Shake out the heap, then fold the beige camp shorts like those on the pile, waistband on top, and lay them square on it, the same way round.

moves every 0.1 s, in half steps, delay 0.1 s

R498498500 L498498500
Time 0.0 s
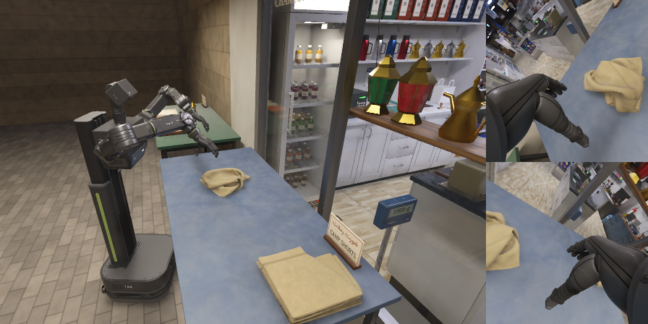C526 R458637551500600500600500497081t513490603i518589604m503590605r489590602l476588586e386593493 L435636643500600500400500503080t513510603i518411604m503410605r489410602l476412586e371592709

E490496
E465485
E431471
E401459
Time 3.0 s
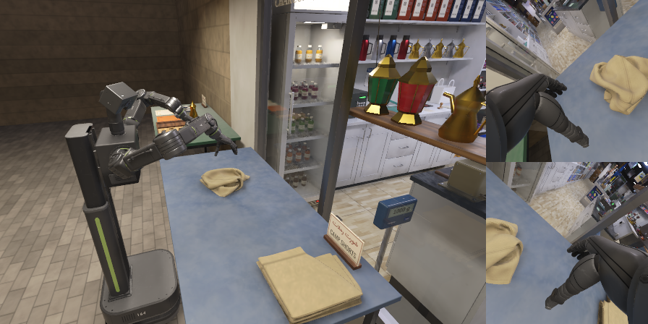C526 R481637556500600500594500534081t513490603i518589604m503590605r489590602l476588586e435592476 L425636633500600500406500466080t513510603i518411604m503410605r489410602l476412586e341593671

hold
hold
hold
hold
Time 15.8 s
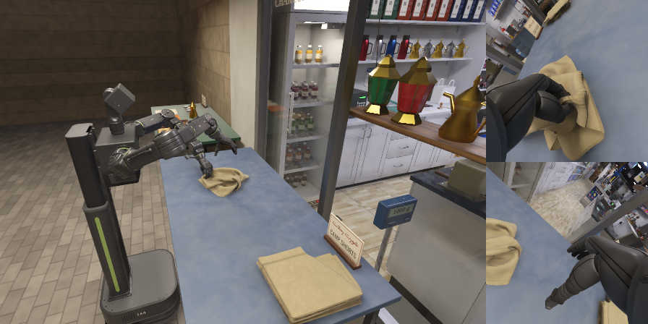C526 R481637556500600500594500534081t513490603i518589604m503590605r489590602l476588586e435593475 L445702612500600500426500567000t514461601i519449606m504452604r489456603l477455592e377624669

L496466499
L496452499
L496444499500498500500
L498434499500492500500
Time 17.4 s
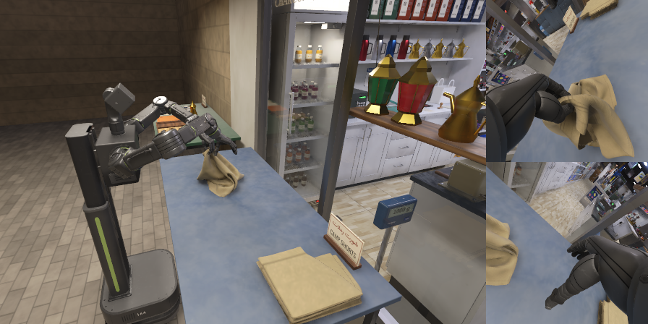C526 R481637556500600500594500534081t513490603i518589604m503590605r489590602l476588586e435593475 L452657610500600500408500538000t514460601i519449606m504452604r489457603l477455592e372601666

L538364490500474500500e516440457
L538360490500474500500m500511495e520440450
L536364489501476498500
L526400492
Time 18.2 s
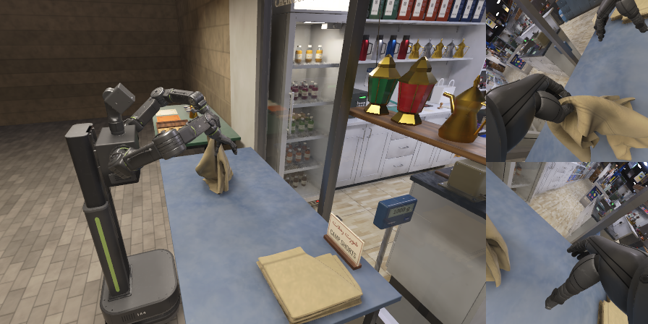C526 R481637556500600500594500534081t513490603i518589604m503590605r489590602l476588586e435593475 L461625608500600500402500518000t514460601i519449606m503452605r489457603l477455592e376587655

hold
hold
Ll500501500
R498496499 L496496499
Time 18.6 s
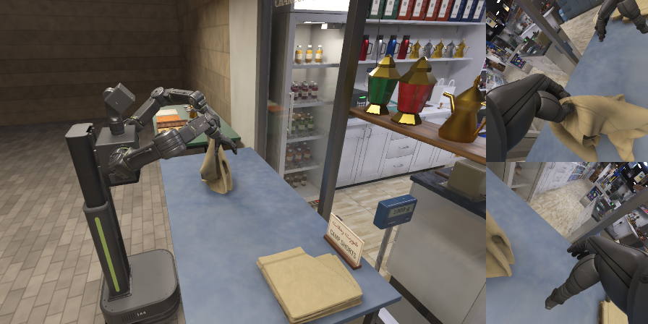C526 R481637556500600500594500534081t513490603i518589604m503590605r489590602l476588586e435593475 L462625608500600499402500517000t513460602i518449606m503452605r489457603l477455592e376587655

R498490499e501492503 L496488499e503490499
R498478499e501482503 L496478499e503480499
R496466499e501468503 L498466499e503466499
R496454499e501456503 L498454499e503456499
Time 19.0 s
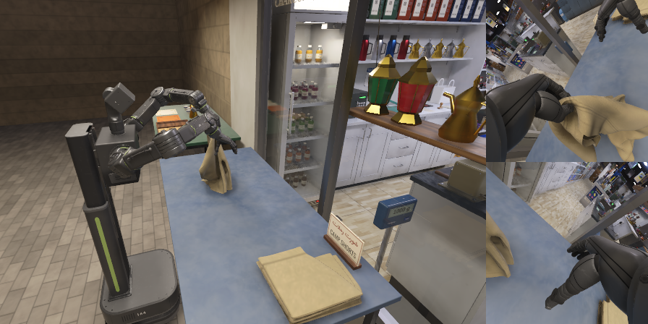C526 R481636556500600500594500534081t513490603i518589604m503590605r489590602l476588586e435592475 L461624608500600499402500517000t513460602i518449606m503452605r489457603l477455592e376586655

R496442499e501448503 L497442501e503448497
R497432501e501442504 L496430501e503442497
R497430501e501440504 L496428499e503440497
R497434501e501440504 L496432499e503440497
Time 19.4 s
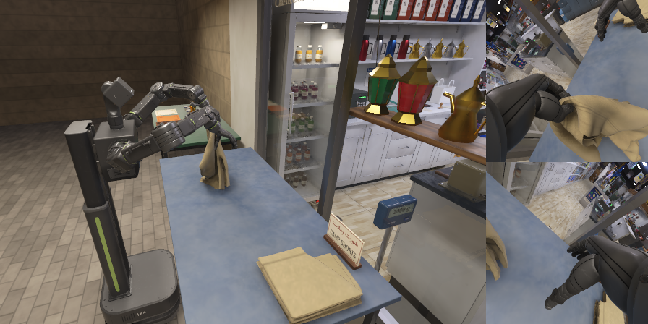C526 R481628556500600500594500534081t513490603i518589604m503590605r489590602l476588586e435584475 L461616608500600499402500518000t513460602i518449606m503452605r489457603l477455592e376578655

R496438499e501442503 L498438499e503442497
R498440499e501444503 L498440499e503444499
R498442499e501446503 L498442499e504446499
R498444499e503446503 L496442499e504446499
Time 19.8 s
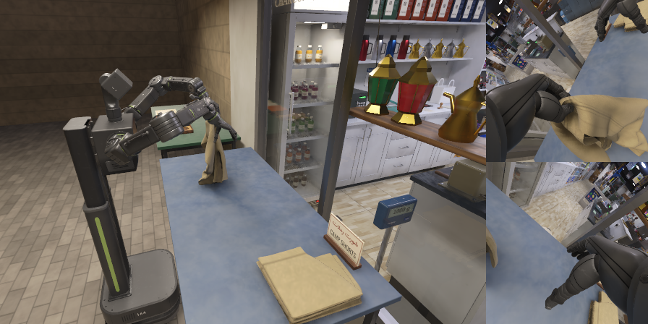C526 R481619556500600500594500534081t513490603i518589604m503590605r489590602l476588586e435575475 L461607608500600499402500517000t513460602i518449606m503452605r489456603l477455592e376569654

R496444499e503444503 L496442499e503444499
R496440499e501442503 L496438499e503442499
R496440499e501442503 L498440499e503442499
R496440499e501442503 L498438499m501511494e503442499
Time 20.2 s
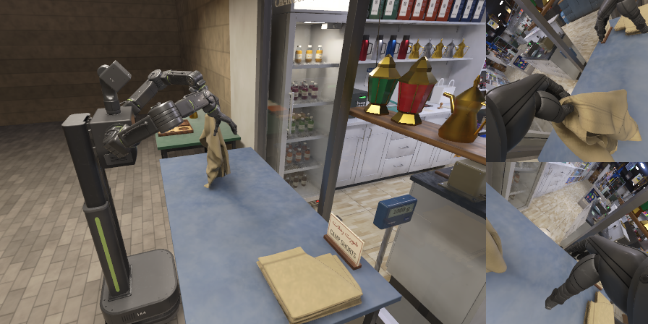C526 R481609556500600500594500534081t513490603i518589604m503590605r489590602l476588586e435566475 L461597608500600499402500517000t513460602i518449606m503452605r489456603l477455592e376560655

R498442499e503444503 L498442499e504444499
R498442499e503444503 L496440501e503444499
R498442499e503444503 L496440501e503444499
R496442499e501444503 L496440501e503444499
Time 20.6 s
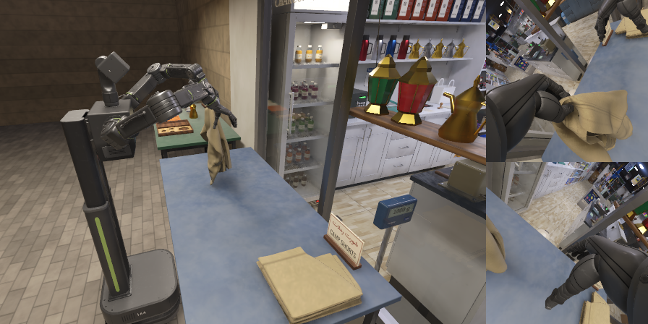C526 R481600556500600500594500534081t513490603i518589604m503590605r489590602l476588586e435557475 L462588608500600499402500517000t513460602i518449606m503452605r489456603l477455592e376551655

R496442499e501444503 L496440499e505444498
R496440499e503444503 L496440499e505444498
R497442501e503444503 L498440499e505444498
R497442501e503444503 L498440499e505444498
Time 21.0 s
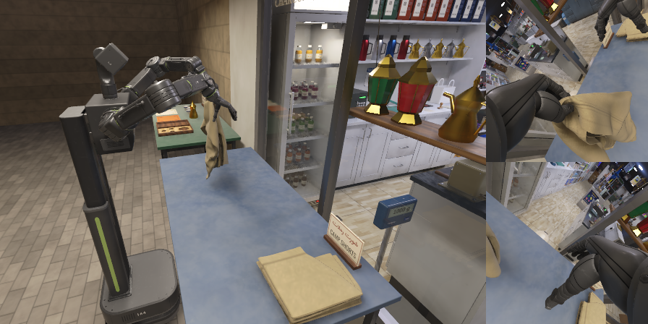C526 R481591556500600500594500534081t513490603i518589604m503590605r489590602l476588586e435548475 L461579608500600499402500517000t513460602i518449606m503452605r489456603l477455592e376542655

R497442501e503444503 L498440499e505444498
R496444499e501444503 L496442499e504444499
R496448499e503444503 L496448499e504446499
R496458499e504452501 L496458499e504452501
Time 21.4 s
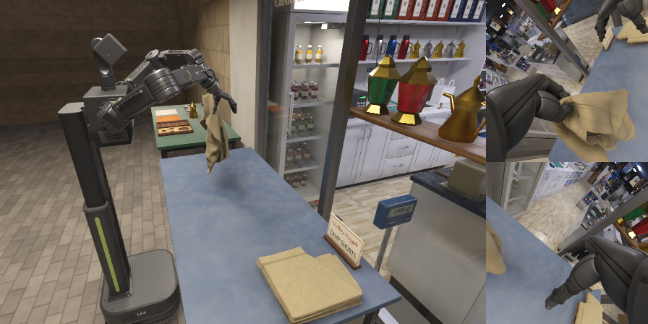C526 R481583556500600500594500534081t513490603i518589604m503590605r489590602l476588586e435539475 L462571608500600499402500517000t513460602i518449606m503452605r489456603l477455592e376533655

R496472499e503466503 L496472499e504466501
Lr501502499
hold
L498494499
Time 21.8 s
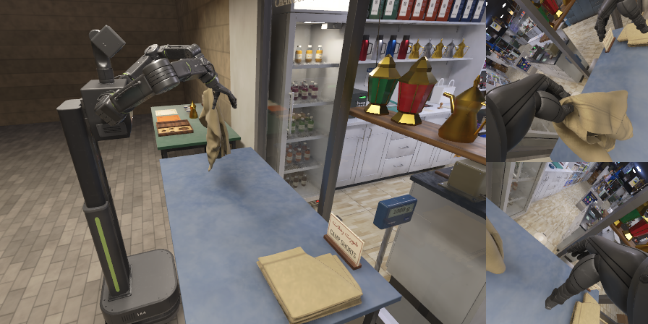C526 R481577556500600500594500534081t513490603i518589604m503590605r489590602l476588586e435533475 L461565608500600499402500517000t513460602i518449606m503452605r489456603l477455592e376527655

hold
hold
R496496499
hold
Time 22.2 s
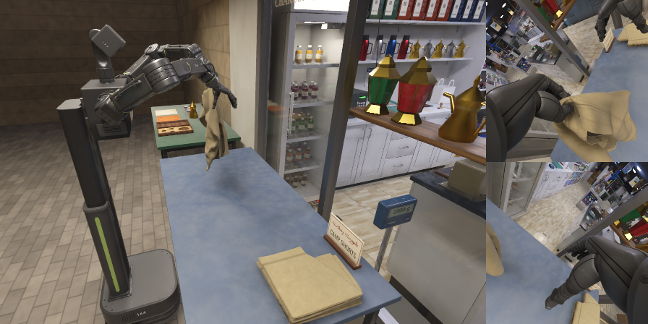C526 R481577556500600500594500534081t513490603i518589604m503590605r489590602l476588586e435533475 L462565608500600499402500517000t513460602i518449606m503452605r490457603l477455592e376526655

hold
E500491
E500473
E500458
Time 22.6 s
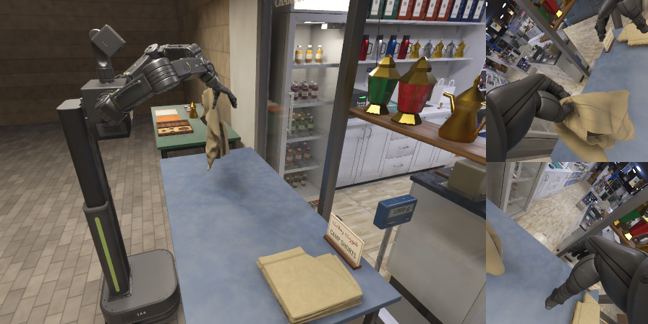C526 R481577556500600500594500534081t513490603i518589604m503590605r489590602l476588586e435533475 L462565608500600499402500517000t513460602i518449606m503452605r490457603l477455592e376526655

E500460
hold
hold
hold
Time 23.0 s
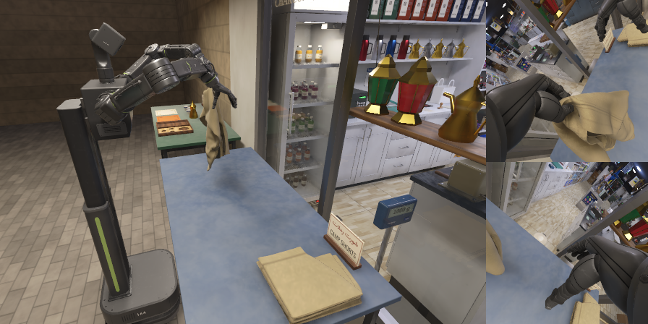C526 R481577556500600500594500534081t513490603i518589604m503590605r489590602l476588586e435533475 L462565608500600499402500517000t513460602i518449606m503452605r490457603l477455592e376526655

hold
hold
hold
hold
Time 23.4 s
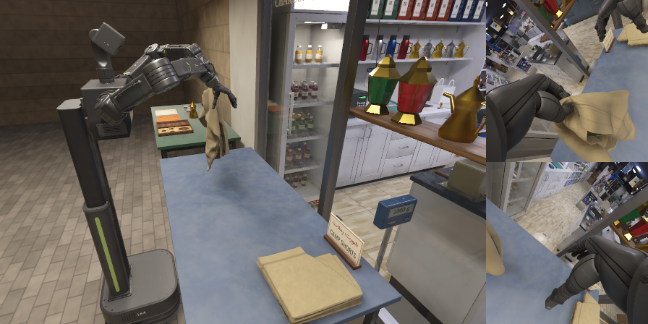C526 R481577556500600500594500534081t513490603i518589604m503590605r489590602l476588586e435533475 L462565608500600499402500517000t513460602i518449606m503452605r490457603l477456592e376526655

hold
hold
hold
hold
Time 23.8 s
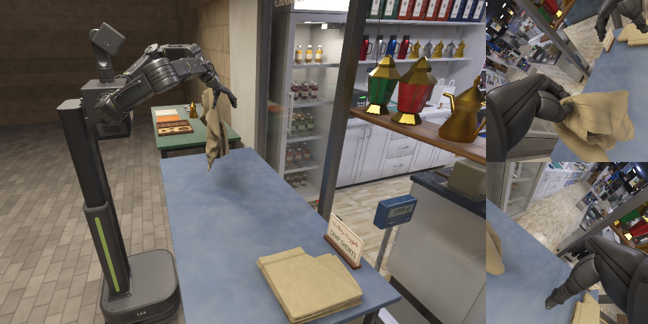C526 R481577556500600500594500534081t513490603i518589604m503590605r489590602l476588586e435533475 L462565608500600499402500517000t513460602i518449606m503452605r490457603l477455592e376526655

hold
hold
hold
hold
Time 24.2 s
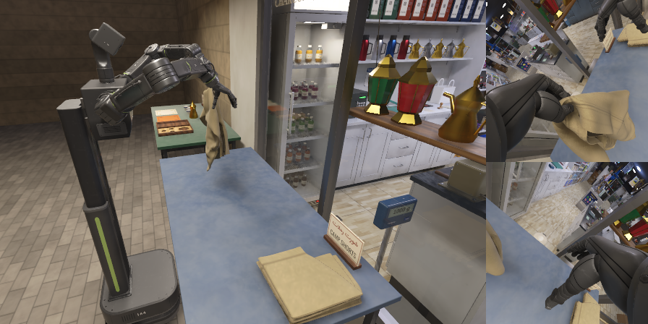C526 R481577556500600500594500534081t513490603i518589604m503590605r489590602l476588586e435533475 L462565608500600499402500517000t513460602i518449606m503452605r490457603l477455592e376526655

hold
hold
hold
hold
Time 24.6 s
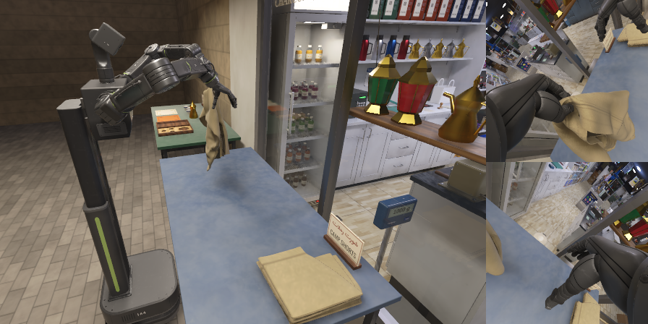C526 R481577556500600500594500534081t513490603i518589604m503590605r489590602l476588586e435533475 L462565608500600499402500517000t513460602i518449606m503452605r490457603l477455592e376526655

hold
hold
hold
hold
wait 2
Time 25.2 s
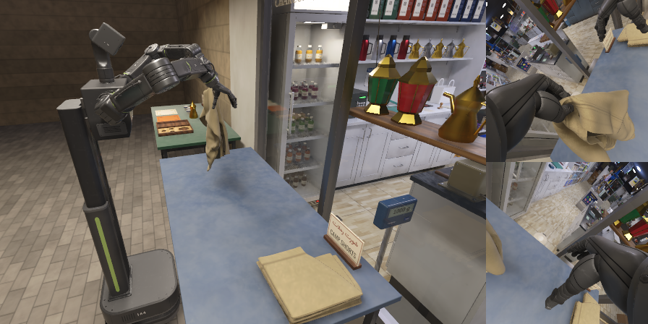C526 R481577556500600500594500534081t513490603i518589604m503590605r489590602l476588586e435533475 L462565608500600499402500517000t513460602i518449606m503452605r490457603l477455592e376526655

hold
hold
hold
hold
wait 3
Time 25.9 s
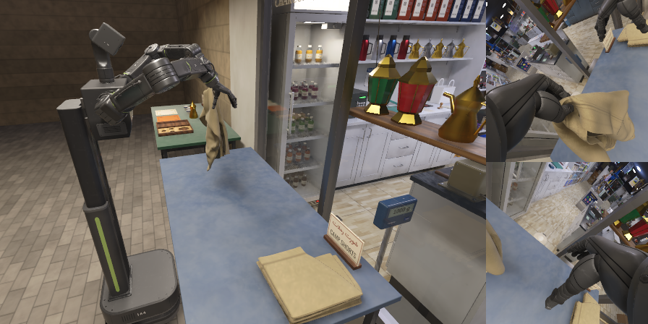C526 R481577556500600500594500534081t513490603i518589604m503590605r489590602l476588586e435533475 L462565608500600499402500517000t513460602i518449606m503452605r490457603l477455592e376526655

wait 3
R504512484509502499500t500501500i500499500m500499500r500499500l500499500 L496502492498488510500
R510524467518506498500t500502501i500498501m500498500r500498500l500499501 L499506485497476520500
R515536452526508499500t500508502i500495501m500496500 L500510477496464528500
R518540445529508498500t500502501i500498501m500498500r500498500l500498501 L501512473497460533500
R518542445530508498500m500499500l500499501 L501512473496458535500
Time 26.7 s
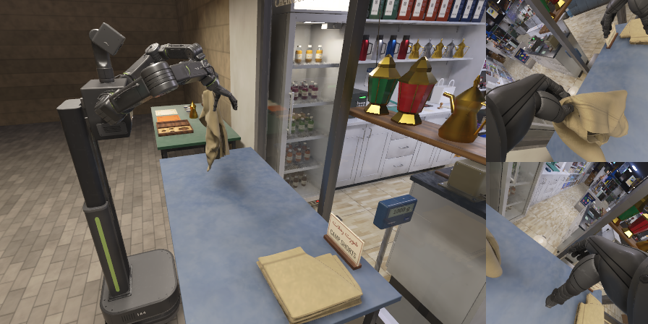C526 R482579554500600505595498532081t513491604i518587605m503588605r490588602l476587586e434536470 L461565607494600498401494511000t513460602i518449606m503452605r490457603l477455592e379525652

R516542449529508496500t500499500m500499500r500498500l500499501 L501514475496458535500e541484438
R512540453529508496500i500499500 L499514478496458535500e536476430
R510538459529508496500t500501500m500498500r500498500 L499512480494458534500e532472424
R508536460530508498500t500504501m500499500l500499501 L500510483494458534500e535482427
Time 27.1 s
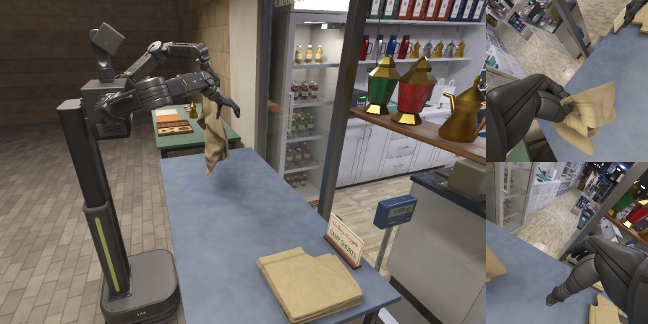C526 R486586545503597523596491527080t513493604i518585605m503586605r490586602l476585587e431545459 L462568602474596491405473486000t513460602i518449606m503452605r490457603l477455592e385523643

R507536464530508498500t500512502i500496501m500496500r500498500l500498501 L500508483494458534500e538496435
R507536469530508498500t500503500i500498500m500499500 L502510484496460535500e540500431
R505534474529508498500t500510501i500494501m500497500r500498500 L502512484495458532500e534492419
R502532482529508498500t500496499i500501500m500499500 L501510485496458524500e522488427
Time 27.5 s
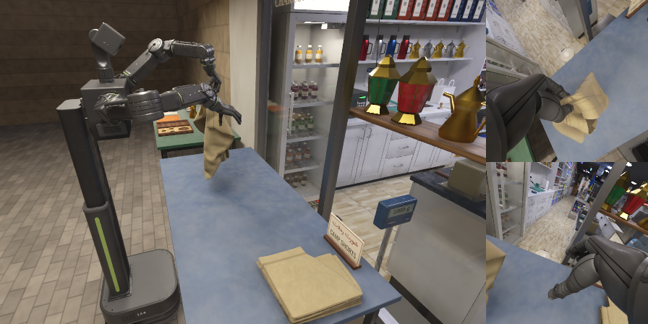C526 R487592540505592538597486521069t513501606i518582606m503583605r490584602l476583588e427553451 L462570599460590481417456467000t513460601i518449606m503452605r490457603l477455592e390520632

R498528487529508496500t500507500i500496500m500496500r500498500l500499501 L501506485495454513500e512490449
R496526492531508496500t500495499i500501499m500499500l501500500 L498504487495452507500e507498475
R493526495531508496500t500502500i500499500m500498500r500498500l500498501 L498504489495452502500i498528486e507504492
R492526497529508498500t500514500i500493501m500494500r500498500 L497506490493452502500
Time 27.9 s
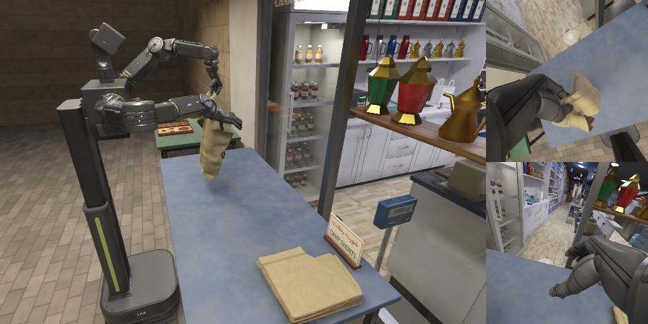C526 R489596537508586550597482515063t513504606i518579606m503580605r490582602l476583589e423559446 L462571596456585470430447453000t513460601i518449606m503452605r490457603l477455592e392518624

R490526498529508498500t500497499i500501500m500499500r500498500l500498501 L497506490493452502500
R489526496529510498500t500505500i500496500m500497500r500498500 L498506489493452502500
R487526495530510498500t500492499i500504499m500501500r500498500l500498501 L497506486495452502500e505508504
R485524495531510496500t500497499m500499500 L497506486495452502500e507512509
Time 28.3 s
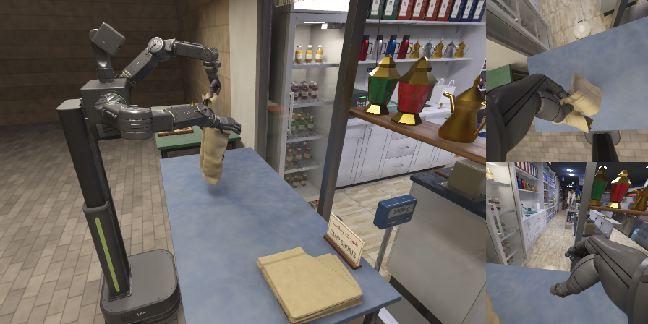C526 R488600537512577563598479507058t513507606i518578606m503577605r490580602l477581590e420564443 L463573594464583456445444438000t513460601i518449606m503452605r490457603l477455592e392518624

R482524498531508496500t500506499i500499500m500497500r500498500l500498501 L497506486495452502500e507514511
R479524499529508496500t500498499i500497499m500499500 L498506489493450502500t506468477
R477524500529508498500t500507500i500495500m500496500r500498500l500498501 L498504489493450502500
R475522499529508498500t500496500i500499500m499500500 L496504488493450502500
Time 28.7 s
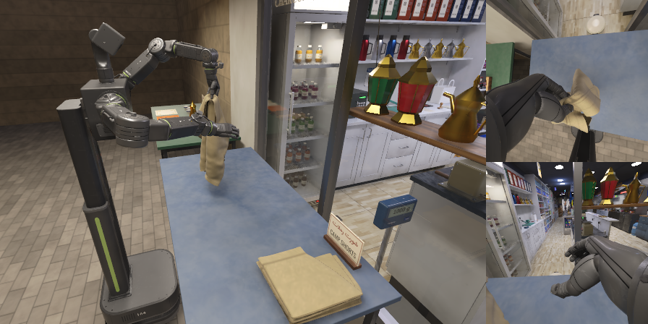C526 R486605537517564575597477498056t513508605i518576606m503575605r490577602l477578591e418568441 L463574591478581445466441427000t513460601i518449606m503452605r490457603l477455592e393520625

R473520499530508498500t500498500i500499500m500499500r500498500l500498501 L496502488495452502500m501512494l500501499e502506505
R472520501531508496500r500498500 L496504488495452502500
R471518502531508496500t500500499m500499500r500497500l500498501 L495502490495454502500
R473516505527506497500t500503500m500499500 L496502492493458502500
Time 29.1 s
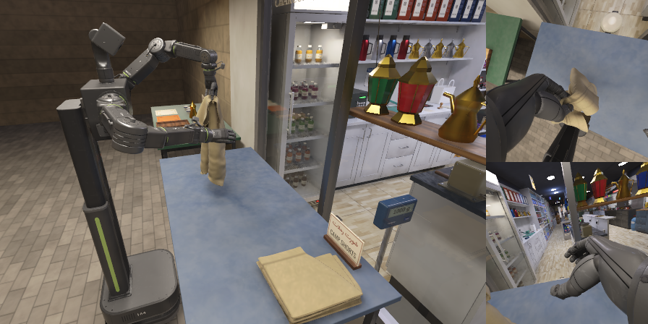C526 R483608537522552583597477489056t512505605i518574606m503574605r490575602l477576591e415572440 L464575588493579439487438422000t513459602i518449607m504452605r490457603l477456592e393520626

R475512506522504497500t501511500i500495500m500496500e494530500 L496500492495464502500l500501500e501504503
R476510508520504499500t500499500i500499500m500499500e488544498 L496500494496470501500
R476508508518504498500t500499500r500499500l500499500e482558498 L496500494497472501500
R476510506520504499500t500496500i500501500m500501500e474570497 L496500494496470501500e502504501
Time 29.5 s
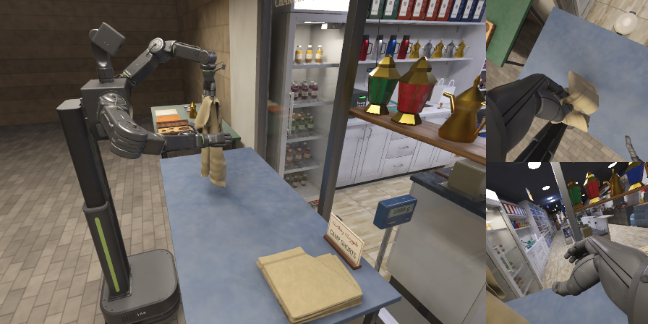C526 R479610538525540588596477484048t513511605i518572605m503572605r490573602l477575592e414576439 L464575587505577436504436423000t513459601i518449607m504451605r490457603l477456592e392519626

R475510504520506499500i500499500e467578499 L496500492496468501500
R473512505522508497500t500502500i500499500m500499500r500498500l500499500e461586501 L495500492496464501500
R468512506524508498500t500508500i500497500m500498500e453598506 L495500490495460502500e503506503
R471510504522508497500t500502500i500499500m500499500e452588508 L495500492495464502500e506510506
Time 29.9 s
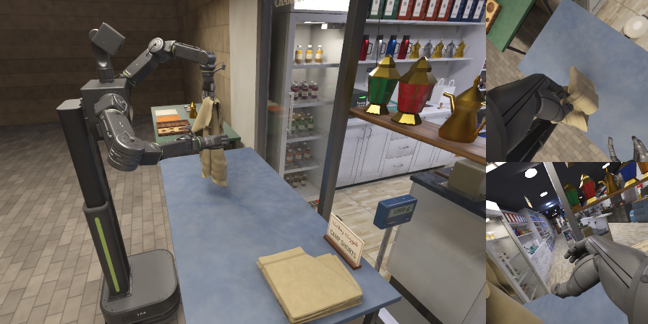C526 R476611539527531591595478479052t513508605i518572605m503572605r490572602l477573592e410587439 L465576585516576436516434426000t513459601i518449607m504451605r490457603l477456592e392519626

Rt500498500i500499500m500499500
R489502500509504499500
hold
L497498501500498500500
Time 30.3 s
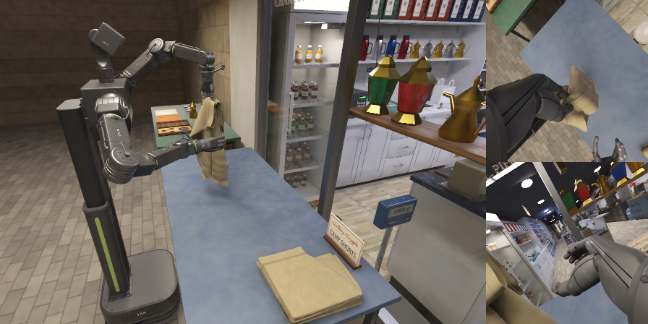C526 R473612539530522593594480474049t513509605i518571605m503571605r490571602l477573592e404597440 L465576584525574438528433431000t513459601i518449607m504451605r490457603l477456592e392520627

R496500501
hold
hold
hold
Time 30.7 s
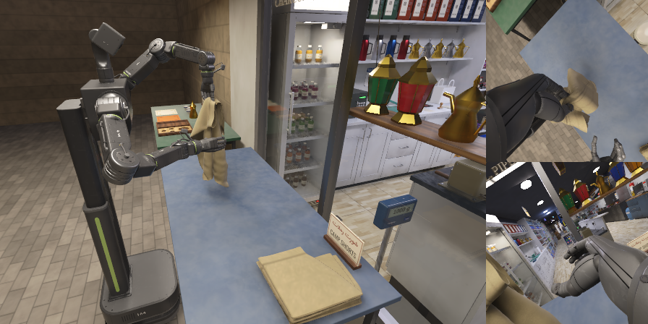C526 R473613539530521593594480474049t513509605i518571605m503571605r490571602l477573592e404598440 L465576584525575438529433431000t513459601i518449607m504451605r490457603l477456592e392520627

hold
hold
hold
hold
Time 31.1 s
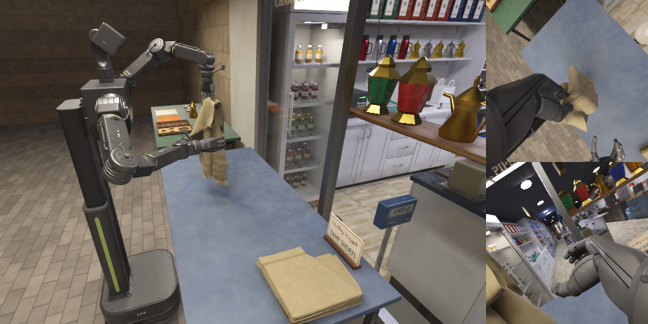C526 R473613539530521593594480474049t513509605i518571605m503571605r490571602l477573592e404598440 L465576584525575438529433431000t513459601i518449607m504451605r490457603l477456592e392520627

hold
hold
hold
hold
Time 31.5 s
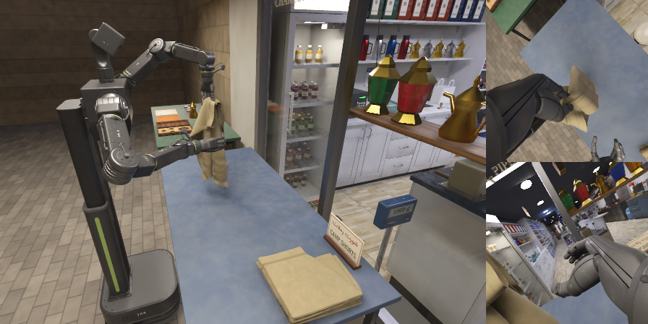C526 R473613539530521593594480474049t513509605i518571605m503571605r490571602l477573592e404598440 L465576584525575438529433431000t513459601i518449607m504451605r490457603l477456592e392520627

hold
hold
hold
hold
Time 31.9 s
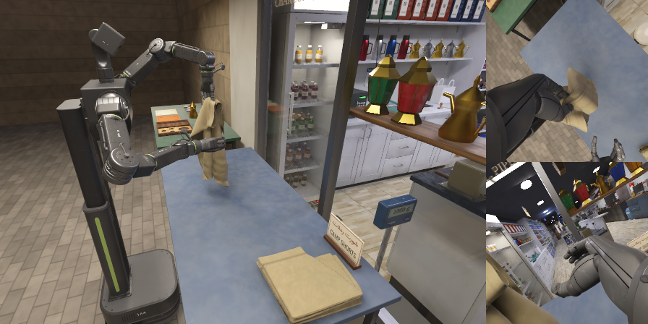C526 R473613539530521593594480474049t513509605i518571605m503571605r490571602l477573592e404598440 L465576584525575438529433431000t513459601i518449607m504451605r490457603l477456592e392520627

hold
hold
hold
hold
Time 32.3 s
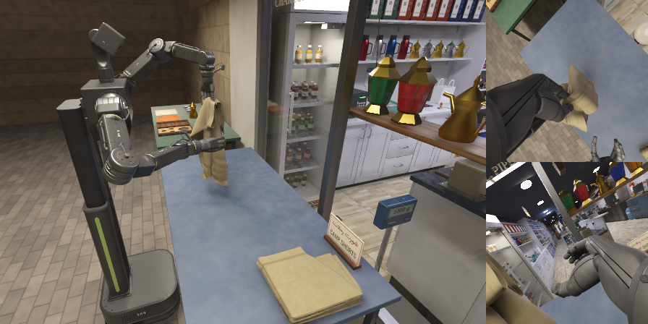C526 R473613539530521593594480474049t513509605i518571605m503571605r490571602l477573592e404598440 L465576584525575438529433431000t513459601i518449607m504451605r490457603l477456592e392520627

hold
hold
hold
hold
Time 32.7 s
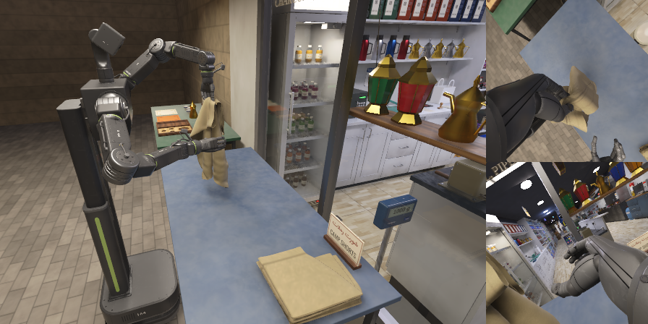C526 R473613539530521593594480474049t513509605i518571605m503571605r490571602l477573592e404598440 L465576584525575438529433431000t513459601i518449607m504451605r490457603l477456592e392520627

hold
hold
hold
hold
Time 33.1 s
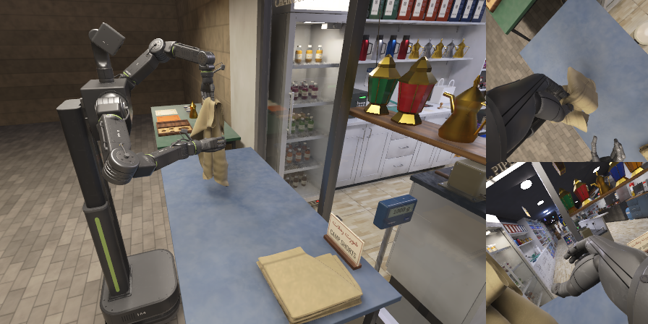C526 R473613539530521593594480474049t513509605i518571605m503571605r490571602l477573592e404598440 L465576584525575438529433431000t513459601i518449607m504451605r490457603l477456592e392520627

hold
hold
hold
hold
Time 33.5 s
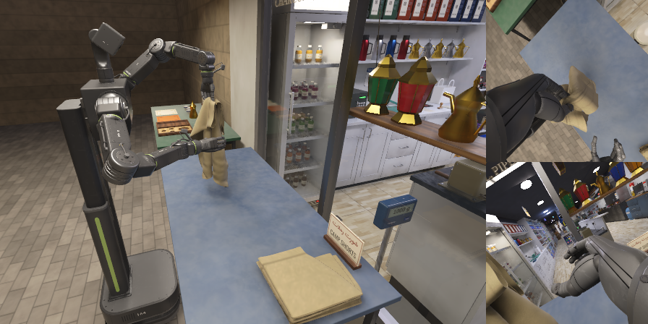C526 R473613539530521593594480474049t513509605i518571605m503571605r490571602l477573592e404598440 L465576584525575438529433431000t513459601i518449607m504451605r490457603l477456592e392520627

hold
hold
hold
hold
